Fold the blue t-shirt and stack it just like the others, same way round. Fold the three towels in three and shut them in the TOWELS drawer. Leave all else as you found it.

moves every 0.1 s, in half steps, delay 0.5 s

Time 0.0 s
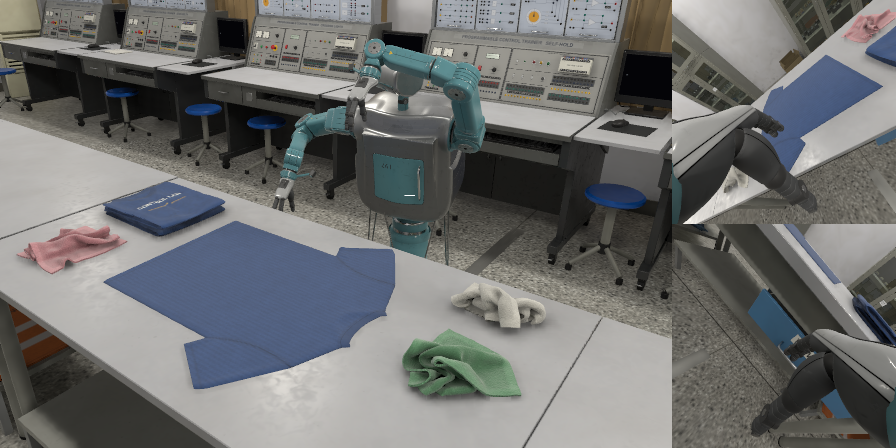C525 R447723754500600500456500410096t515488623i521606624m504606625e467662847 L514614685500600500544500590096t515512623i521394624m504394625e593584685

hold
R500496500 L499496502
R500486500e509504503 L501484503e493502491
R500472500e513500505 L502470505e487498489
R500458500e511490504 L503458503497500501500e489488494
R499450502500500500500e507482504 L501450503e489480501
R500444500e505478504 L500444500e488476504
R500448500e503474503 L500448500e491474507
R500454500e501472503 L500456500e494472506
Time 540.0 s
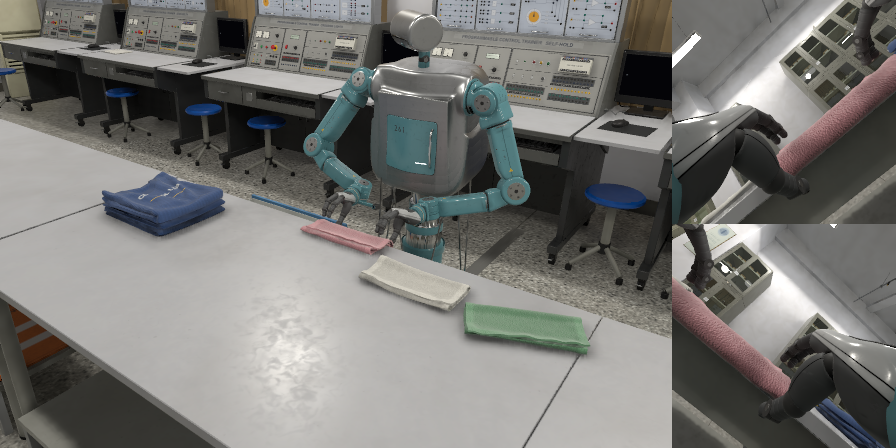C525 R494696679457559431469419450069t515505624i521589625m504589625e480663780 L535696649446559440539581543069t515496624i521411625m504411626e642671687

R484500478 L483500477
R483500477 L484500478
R484498478 L484500478
R487494483 L487494483
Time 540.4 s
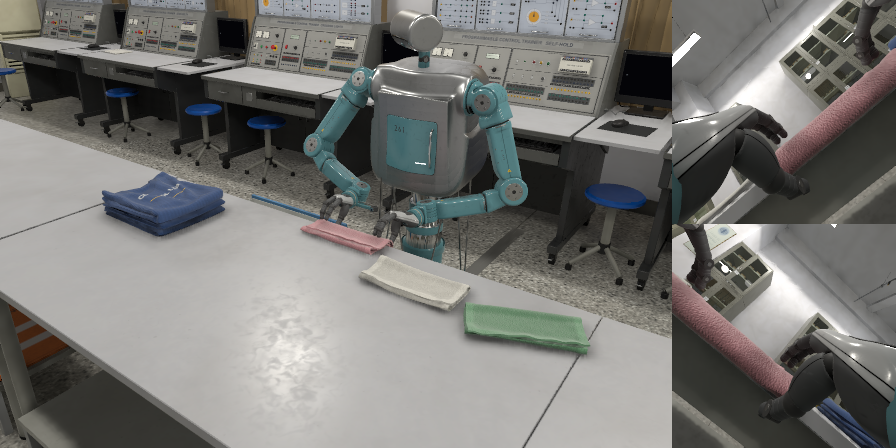C525 R492697677457559431469419450069t515505624i521589625m504589625e480663779 L533697646446559440539581544069t515496624i521411625m504411626e640672686

R494488492 L494488492
R498484499e491492497 L499482497
R500478500 L502480501
R500478500 L502478501
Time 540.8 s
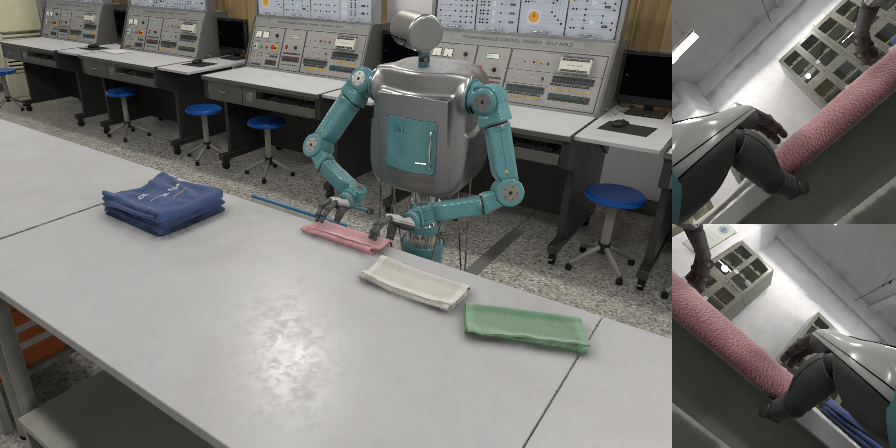C525 R488697671457559431469419450069t515505624i521589625m504589625e480663776 L529697641446559440539581544069t515496624i521411625m504411626e636672684

R500482500t500502500 L502482501e504498493
R501486503t500503500 L499486502e503498492
R501488503 L499488502
R501490503 L501490503
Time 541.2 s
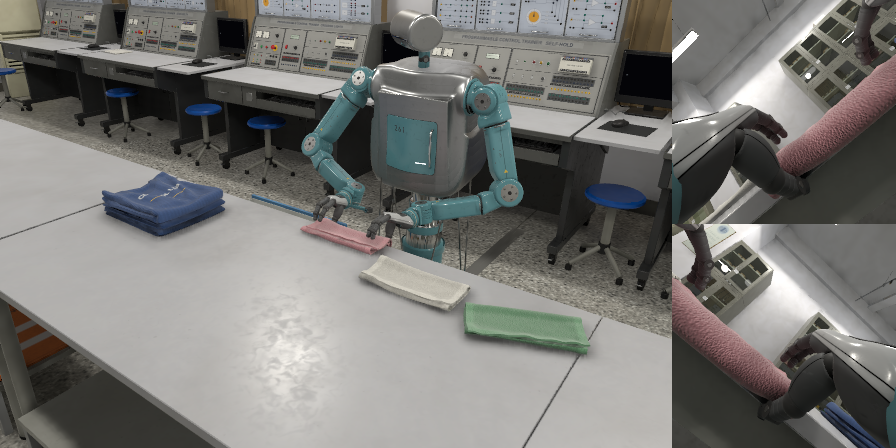C525 R488693671458559431469419450072t515502624i521589625m504589625e478662775 L529693640446559440539581544070t515496624i521411625m504411626e636672684

R502492501 L502492501
R500494500 L502494501
Rt499500500
hold
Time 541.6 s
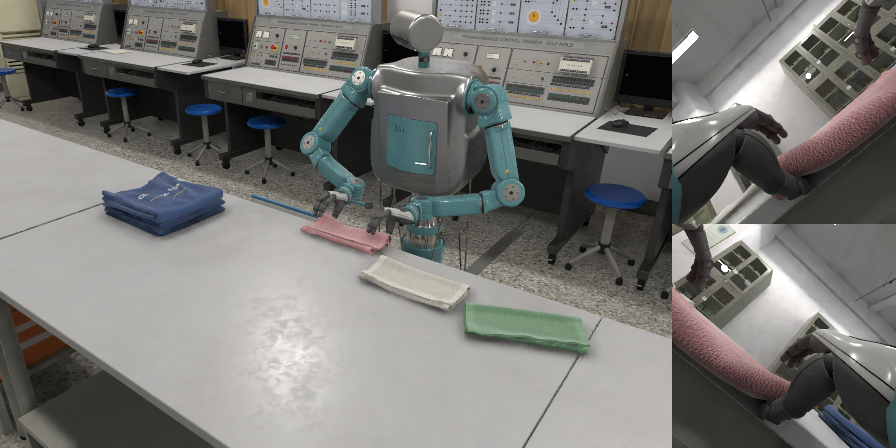C525 R488690671458559431469419450070t515504624i521589625m504589625e477661776 L529690640446559440539581544070t515496624i521411625m504411626e637671683

hold
hold
R504502506t500505500i500495500m500495500 L502502505t500495500i500505500m500504500
R507504509t500506500 L506504508t500494500i500506500m500505500
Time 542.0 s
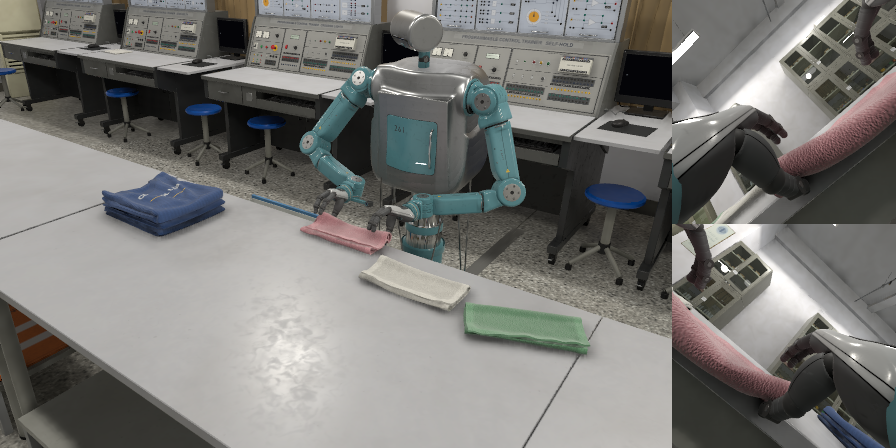C525 R488689671458559431469419450069t515505624i521589625m504589625e477661776 L529689641446559440539581544070t515496624i521411625m504411626e638671683

R509506511i500495500m500495500 L509504511t500494500m500505500
R509506511t500505500i500495500m500495500 L509504511t500495500i500505500m500505500
R509506511t500505500i500495500m500495500 L509506511t500495500i500505500m500505500
R507504511i500495500m500495500 L507506511t500496500i500505500m500505500
R504504508t500504500i500495500m500495500 L506504508t500496500i500505500m500505500
R502504505t500504500i500495500m500495500 L503504503t500496500i500505500m500506500
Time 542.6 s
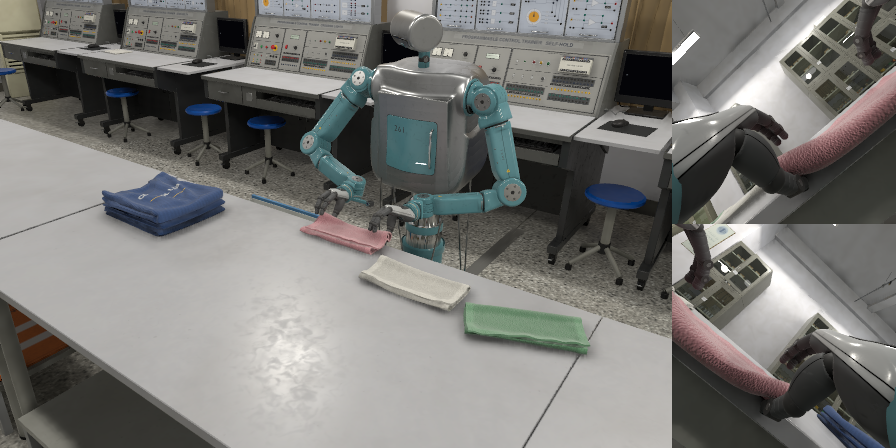C525 R489690673458559431469419450059t515510624i521584625m504584625e477661777 L530690642446559440539581544059t515491624i521417625m504416626e639671683

R503506503t500504500i500495500m500495500 L503504503t500496500i500505500m500506500
R501506503t500504500i500495500m500495500 L503506503t500496500i500505500m500506500
R501504503t500504500i500495500m500495500 Lt500496500i500505500m500506500
R501504503t500504500i500495500m500495500 L502504501t500496500i500505500m500506500
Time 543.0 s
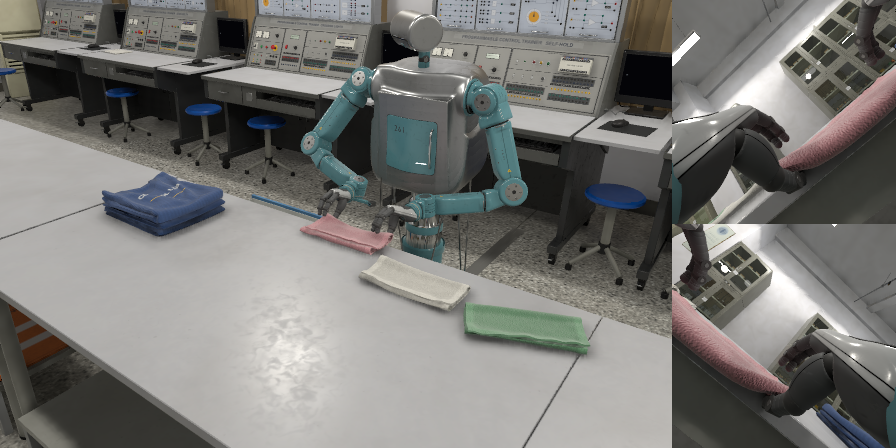C525 R490690675458559431469419450049t515514624i521578625m504579625e478662778 L532691644446559440539581543050t515487624i521422625m504421626e640671685

R503506503t500504500i500495500m500495500 L501506503t500496500i500505500m500506500
R503506503t500504500i500495500m500495500 L503506503t500496500i500505500m500506500
R503504503t500504500i500495500m500495500 L503504503t500496500i500505500m500506500
R501504503t500504500i500495500m500495500 L501504503t500496500i500505500m500506500
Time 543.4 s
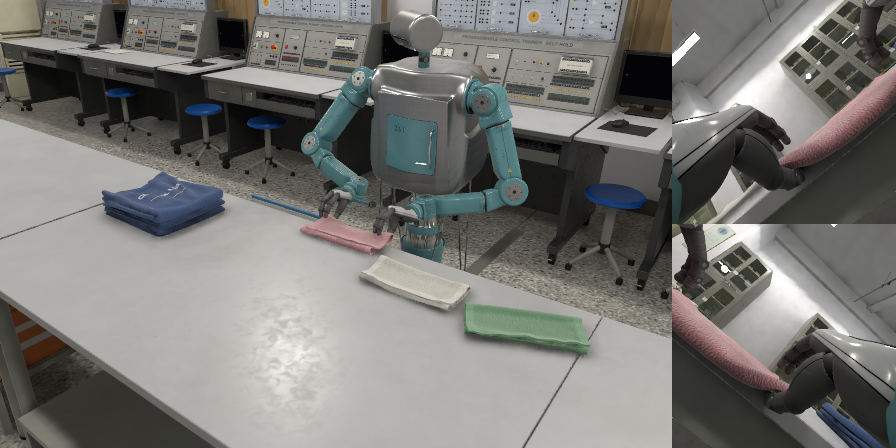C525 R491691676458559431469419450037t515519624i521571625m504572625e478662779 L532692645446559440539581543037t515481624i521429625m504430626e640671685

R501504503t500504500i500495500m500495500 L501506503t500495500i500505500m500506500
R501504503t500504500i500495500m500495500 L501506503t500495500i500505500m500506499
R501504503t500504500i500495500m500495500 L503504503t499495500i500505500m500506499
R501506503t500505500i500495500m500495500 L503504503t499495500i500505500m500506500
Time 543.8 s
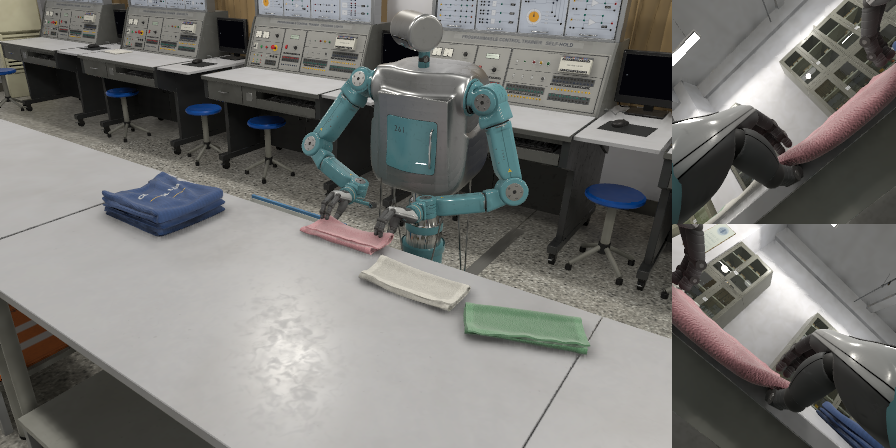C525 R491693676458559431469419450027t515524624i521565625m504566625e479662779 L533693645446559440539581544026t516477624i521435625m504437626e641671686

R501506503t500505500i500495500m500495500 L503504503t500495500i500505500m500505500
R503504503t500505500i500494500m500495500 L501506503t500495500i500506500m500506500
Rt500505500i500494500m500494500 Lt500494500i500506500m500507499
R500502500t500506500i500493499m500494499 Lt500493499i500507499m501503498
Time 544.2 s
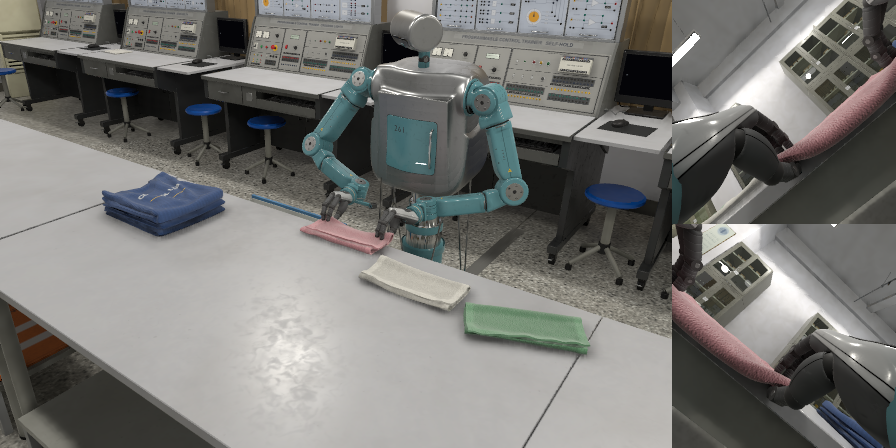C525 R492694677458559431469419450017t515528624i521559626m504560625e479663779 L533694646446559440539581543015t515472624i521441625m504443625e641671686

Rt500506500i500492498m500493499 Lt500492499i500508498
Rt500503499 Lt501490498m501507497
Rt501516495i498488496m500492497 Lt502478492i498515494m501512495
Rt502529488i497480491m501488493 Lt504467485i497522489m501517493
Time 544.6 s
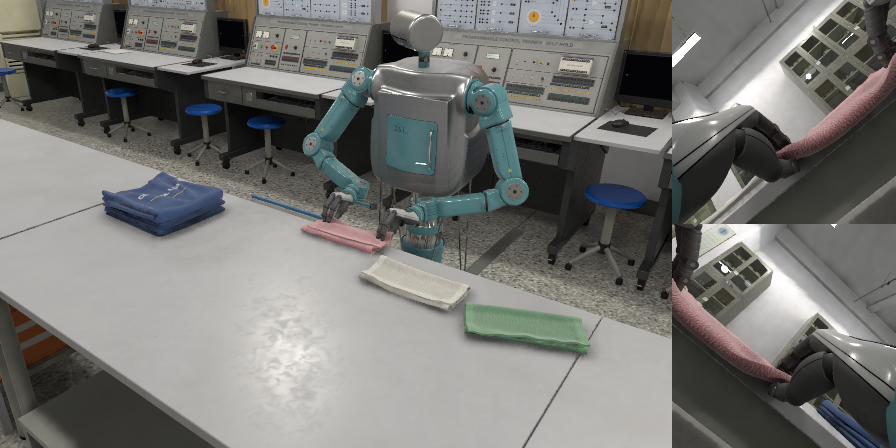C525 R492694677457559431469419450009t516532625i522555627m504556627e480663780 L533694646446558440539581543009t515469625i521445627m503445628e641671686

Rt504539482i496474487m501485491 Lt504463482i497525487m501518491
Rt504537482m501486492
L500506500503500499500t504465483
Li497525487
Lt505464483
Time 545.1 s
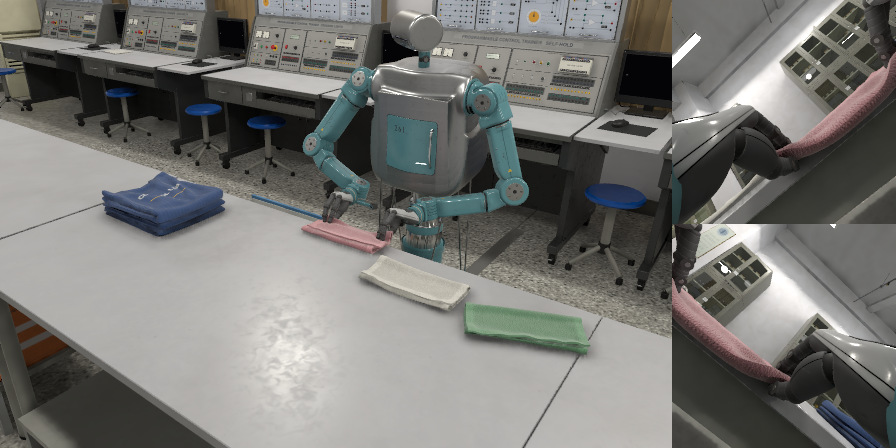C525 R492694677457558431469419450004t515534625i521552626m504553626e480663780 L534694646446558439539581543004t515466625i521447626m506446627e641671686

R498504499i496474487
Lm503517491
Li497526487
hold
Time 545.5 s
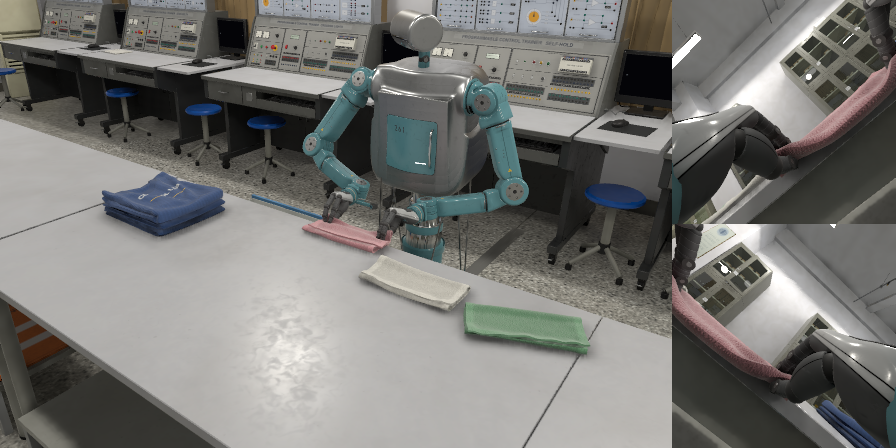C525 R492694677458558431469419450003t515535624i522552626m504553626e480663780 L533694647446559440539581544003t515465624i522448626m502447627e641671686

Rm501485493
hold
Rt504537482m500485492
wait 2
R497496497503502497500m496486492 L498498495503498497500
R497488497508502496500e489492496 L498490493506498494500
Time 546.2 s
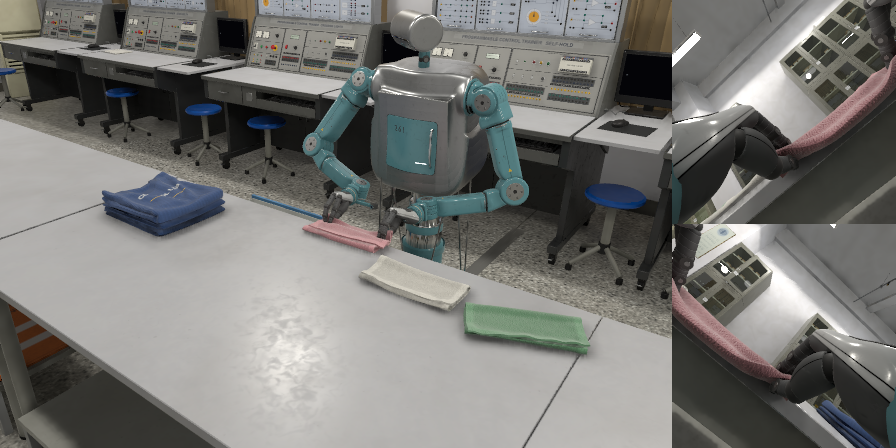C525 R492694678458558431469419450003t516535625i522552626m506553626e480663780 L534694647446559440539581544003t515466625i522448626m503447627e641671686

R495480496510500495500 L497482490509500493500
R496476494510500495500 L497478490509500493500
R496472494511500493500 L497472490510500491500
R494468494513500492500 L495468490512500489500
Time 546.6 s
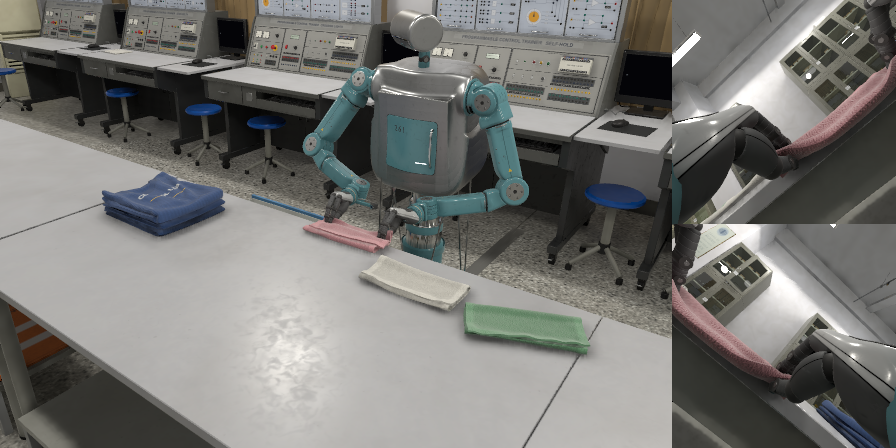C525 R492694678458559432468420450003t516534625i522552626m509553626e480663780 L534693647446559440540580544003t515466625i522448626m503447627e641671687

R491464490517500489500 L492462487513500487500
R488462485519502488500 L488460485516498484500
R487458483521500488500 L489458483519500483500
R489456482522500486500e475472468 L487456483521500482500e467484448
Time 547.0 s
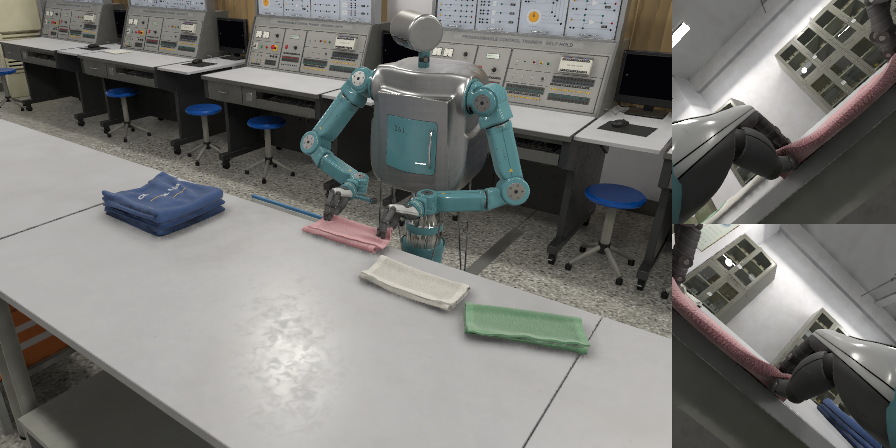C525 R492689677460566436465425444003t516534625i522551626m509553626e476661779 L533689645450566444544575550003t515466625i522448626m504448627e641671685

R489456483524500485500 L489456483521500482500e459482446
R488456485525500483500 L488458485522500480500
R491460489525500483500 L489460488522500480500
R493462489524500485500 L491462490521500482500t504463482
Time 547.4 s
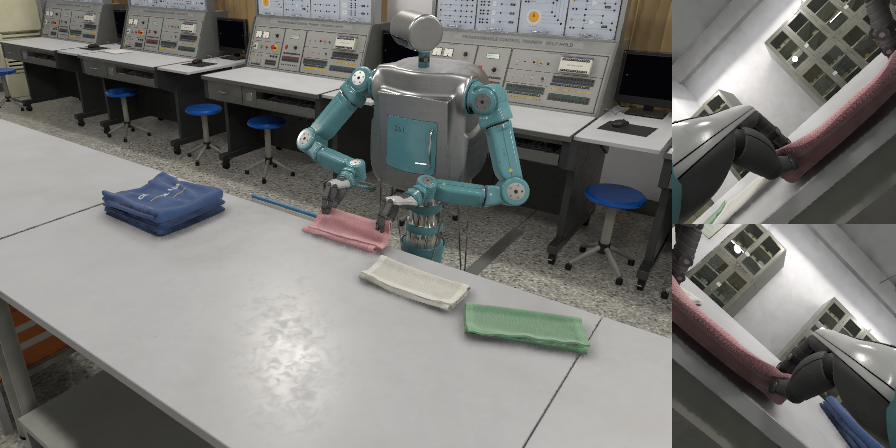C525 R490683675465576445459435436003t516534625i522551626m509552626e472657776 L532682643457576451550565557002t515466625i522448626m504448627e637670678

R496466492524500487500 L496466494520500484500
R498470495521500488500 L497470497519500483500
R500476500518500489500m496487493 L500474500515500486500
R501480503516500491500 L501478503515500488500
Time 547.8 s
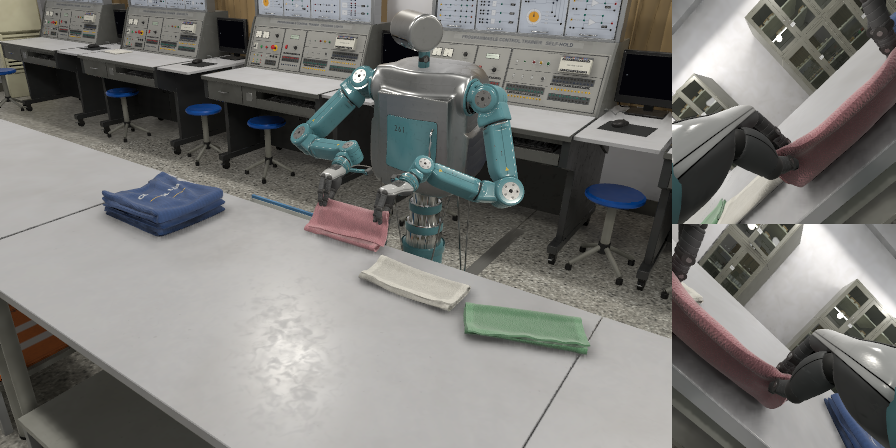C525 R488674672474588459453452426002t516534625i522551626m509552626e468651768 L530674640468588464558548565002t515466625i522449626m504448627e628666668

R503484503513500492500 L502484505512500489500
R502486505511500491500m500486493 L503486503510500491500
R502488505511500493500 L503488503509500493500m502516492
R504490506508500494500i496475487 L502490505506500494500
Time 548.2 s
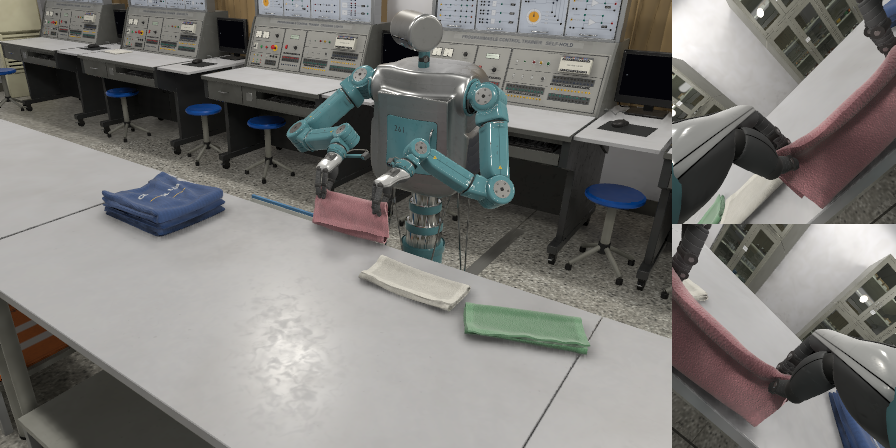C525 R487667671483595474449469420002t516534625i522551626m509552626e466646761 L529667640480595476563531571002t515466625i522449626m504449627e618663662

R503494503505500498500t504538482e496490494 L503494503504500495500
Lt504462482i497525487
hold
hold
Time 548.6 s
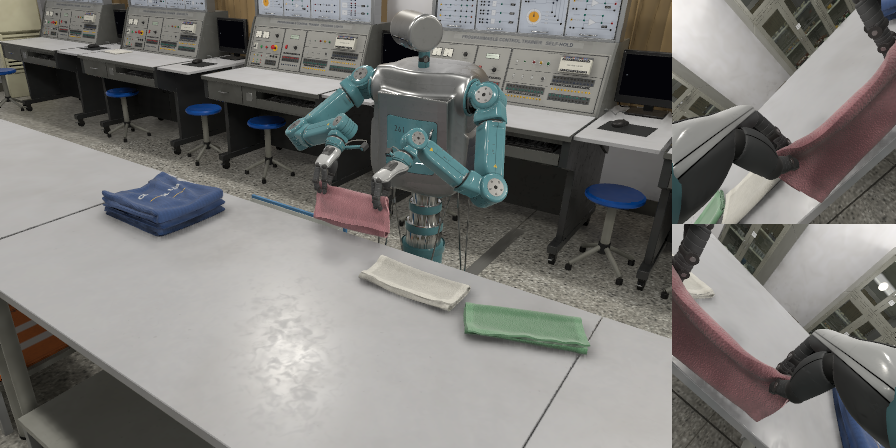C525 R488664672489598483448480417001t515534625i522551626m502551626e465644758 L530664641486598484565521573002t515466625i522449626m504449626e613661660

Lt505461482
hold
hold
hold
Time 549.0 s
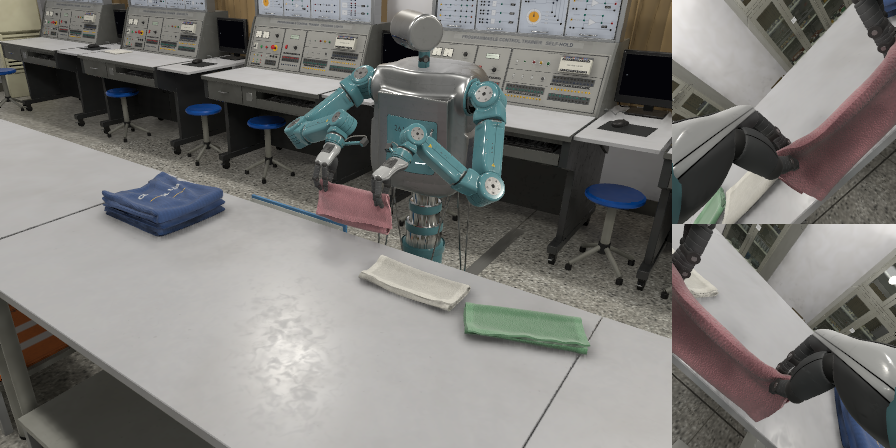C525 R489663673491599486448483417001t515534625i522551626m501550625e465642757 L530663642489599487566517573002t515467625i521449626m502450627e612660660

hold
hold
hold
hold
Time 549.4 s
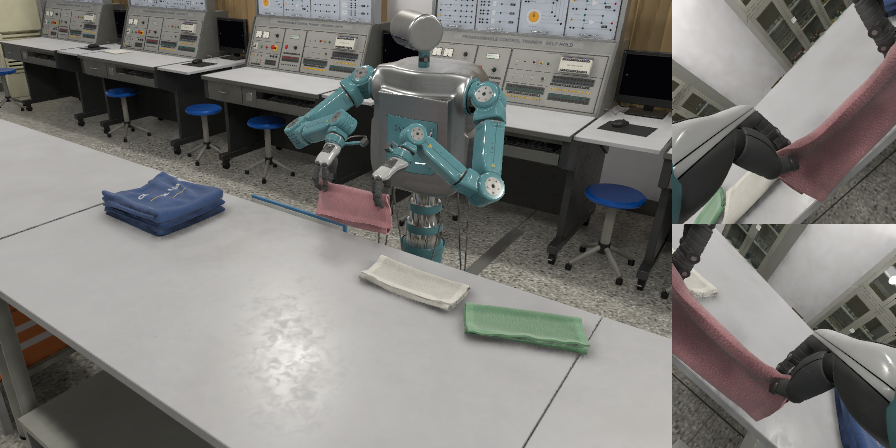C525 R489663673491599486448483417001t516534625i522551626m501550625e465642757 L530663642489599487566517573002t515466625i521449626m502450627e612660660

B500499500
B499495500
B498488500
B497480500
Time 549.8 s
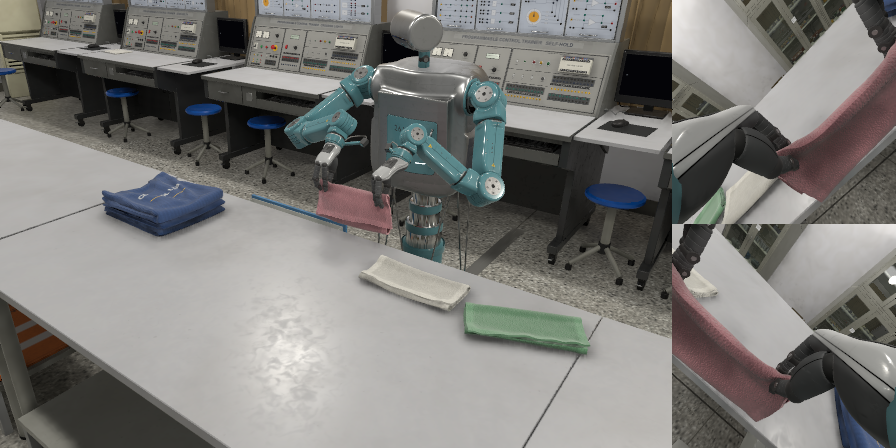C525 R489663673491599486448483417001t516534625i522551626m501550625e465642757 L530663642489599487566517573002t515466625i521449626m502450627e612660660

B497472499
B496464499
B494457500
B493452500
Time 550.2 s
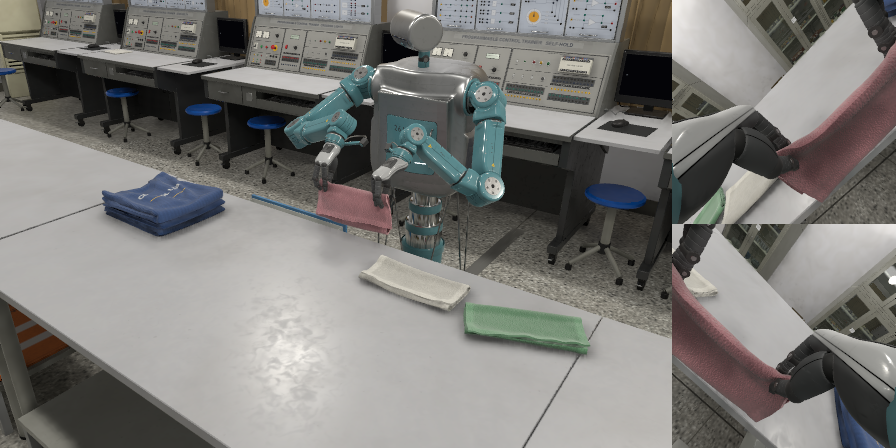C525 R487663674491599486448483417001t516534625i522551626m501550625e463642759 L529663643489599487566517573002t515466625i521449626m502450627e610660662

L499500502 B493447499
B492442499
B492438499
B491435499
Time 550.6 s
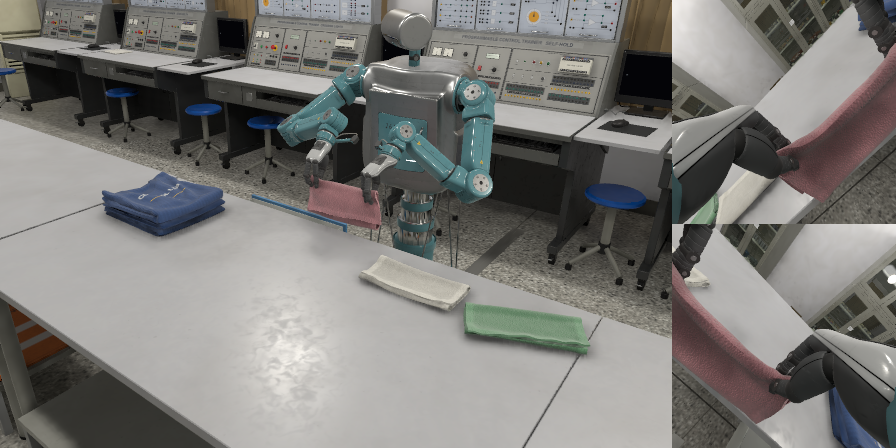C525 R478663683491599486447483417001t516534625i522551626m501550625e452642770 L519663652489599487566517573002t515466625i521449626m502450627e599660672

B491433499
B491432499
B491433499
B491434499
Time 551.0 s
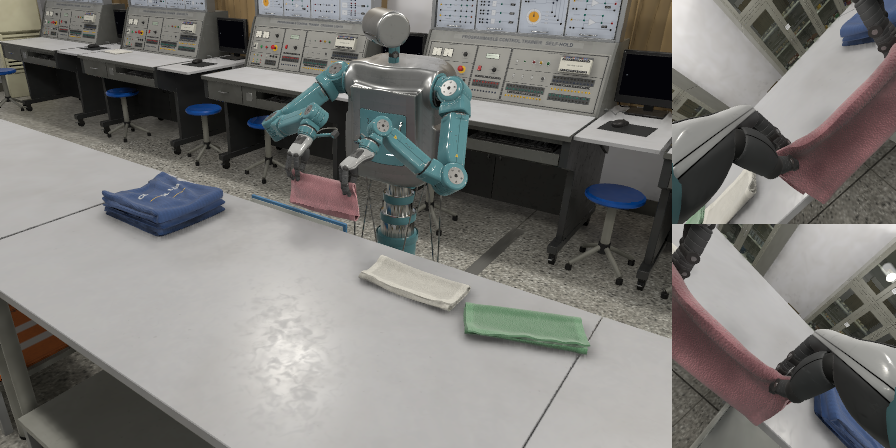C525 R460663701491599486447483417001t515534625i522551626m501550625e434642788 L501663670489599487566517573002t515466625i521449626m502450627e581660691

B491435499
B492438499
B492441500
B493446500
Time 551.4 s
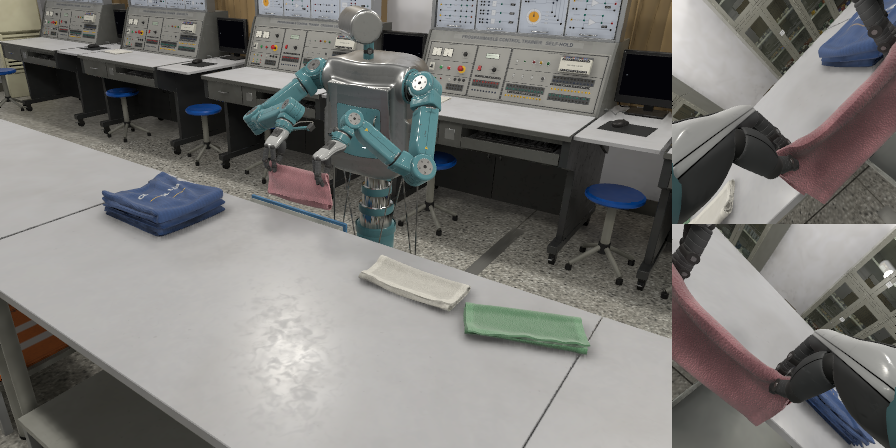C525 R435663726491599486447483417001t515534625i522551626m501550625e412642810 L477663695489599487566517573002t515466625i521449626m502450627e559660712

B494452499
B494458499
B495464500
B496471500
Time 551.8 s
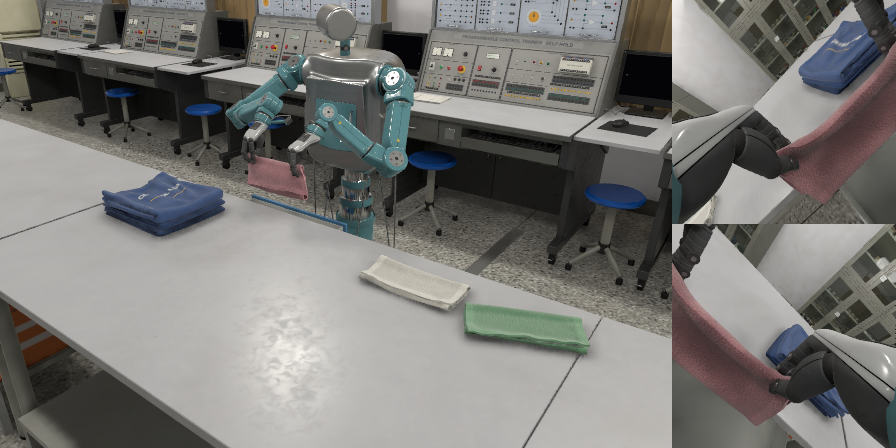C525 R417663744491599486447483417001t515534625i522551626m501550625e392642831 L459663713489599487566517573002t515466625i521449626m502450627e539660732

B497479499
B498487499
B499494500
hold
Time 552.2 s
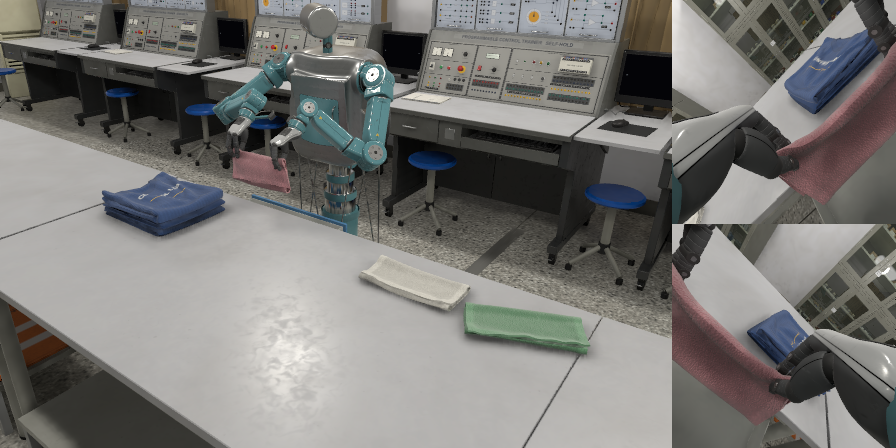C525 R402663759491599486447483417001t515534625i522551626m501550625e378642845 L444663728489599487567517573002t515466625i521449626m502450627e525660746

hold
hold
hold
hold
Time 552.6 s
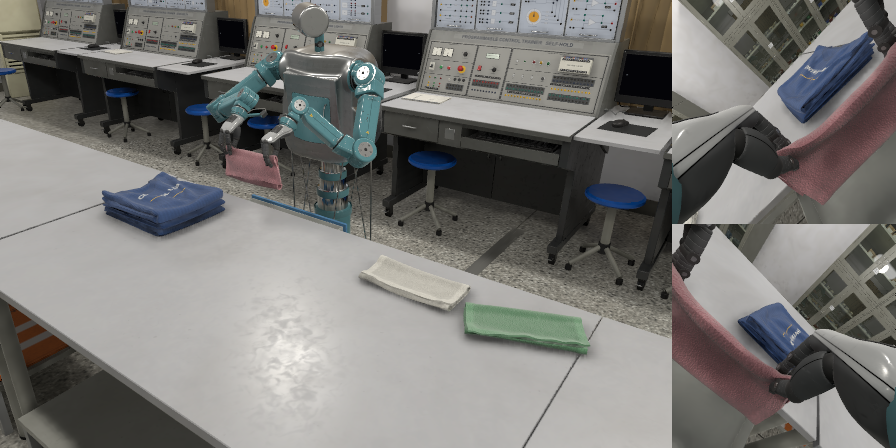C525 R396663766491599486447483417001t515534625i522551626m501550625e374642850 L437663734489599487567517573002t515466625i521449626m502450627e520660751

hold
hold
hold
hold
hold
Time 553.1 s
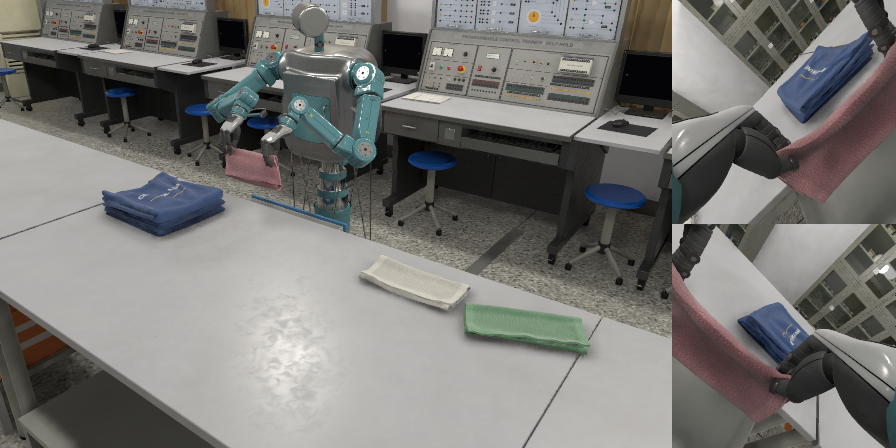C525 R397663766491599486447483417001t515534625i522551626m501550625e374642850 L438663734489599487567517573002t515466625i521449626m502450627e520660751

R503506503 L503504503
R505510504503500499500 L504510506501500498500
R506514506 L506514506503500499500
R506514506503500499500 L507514504503500499500
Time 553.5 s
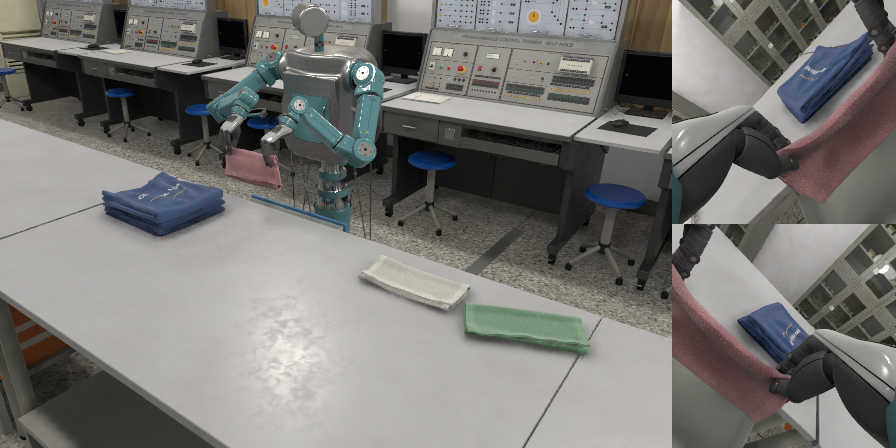C525 R397663766491599486447483417001t515534625i522551626m501550625e374642850 L438663734489599487567517573002t515466625i521449626m502450627e520660751

R506514506503498499500 L508514507503500499500
R507514504503498499500 L508514507503500497500
R508516507503500499500 L508514507
R508518507503500497500 L508516507503498497500
R510518508 L509516510
